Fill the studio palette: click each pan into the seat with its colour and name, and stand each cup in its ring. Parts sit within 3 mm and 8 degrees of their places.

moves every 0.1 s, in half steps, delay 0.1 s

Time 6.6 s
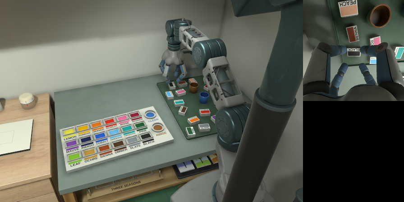C538 R525677526500600500444500417054t500463657i536500657m500536657r464500657e551608459

R500500500500502500500
hold
hold
R499516498
R501532497500498500500
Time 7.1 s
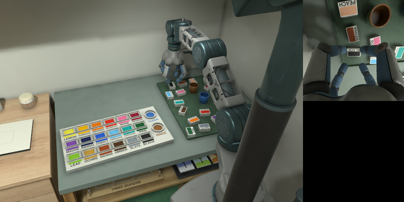C538 R525677526500600500443500418054t500463657i536500657m500536657r464500657e551608459

R501536497
R500530500
R500524500
R500516500
R500508500
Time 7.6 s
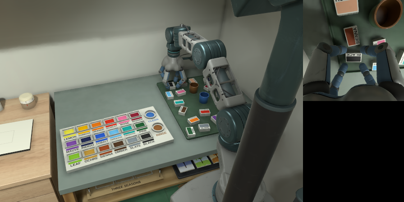C538 R525685526500600500444500417054t500463657i536500657m500536657r464500657e551609459

R500504500
hold
hold
Rt500505500i496500500m500496500r504500500
hold
Rt500505500i496500500m500496500r504500500
